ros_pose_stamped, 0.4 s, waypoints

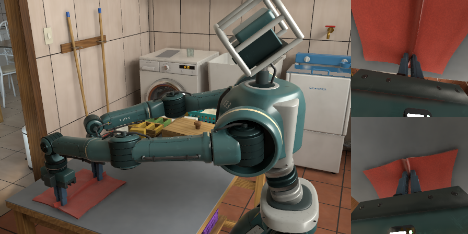R 596 21 16, 1 0 -100, -97 25 -1, 7. L 638 196 16, 0 0 -100, -97 25 0, 8. Base. Camera -18 1074 693, 26 -90 -35, -96 -28 -1
right_pose: {position: {x: 0.5961, y: 0.0208, z: 0.0157}, orientation: {x: -0.611, y: 0.791, z: -0.005, w: 0.004}}
right_gripper: {position: 0.0074}
left_pose: {position: {x: 0.6382, y: 0.1959, z: 0.0157}, orientation: {x: 0.614, y: -0.789, z: 0.001, w: 0.001}}
left_gripper: {position: 0.0079}
base: {forward: 0.0000, left: 0.0000, turn_left: 0.000}

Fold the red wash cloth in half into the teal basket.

right_pose: {position: {x: 0.5953, y: 0.0204, z: 0.0353}, orientation: {x: -0.611, y: 0.792, z: -0.004, w: 0.001}}
right_gripper: {position: 0.0071}
left_pose: {position: {x: 0.6369, y: 0.1967, z: 0.0342}, orientation: {x: 0.614, y: -0.789, z: 0.000, w: 0.004}}
left_gripper: {position: 0.0073}
